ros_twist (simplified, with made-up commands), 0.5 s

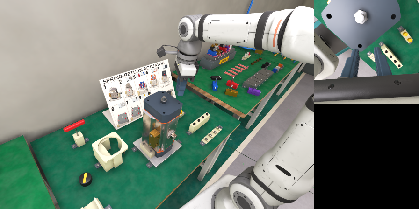R 439 7 1082, 0 0 -100, 89 -46 0, 26. Base. Camera 59 390 1451, 61 -46 -65, -54 -84 8

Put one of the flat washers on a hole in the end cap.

twist: {linear: {x: -0.077, y: -0.187, z: -0.098}, angular: {x: 0.00, y: 0.00, z: -0.56}}
gripper: {position: 0.026}
cmd_vel: {linear: {x: 0.000, y: 0.000}, angular: {z: 0.000}}
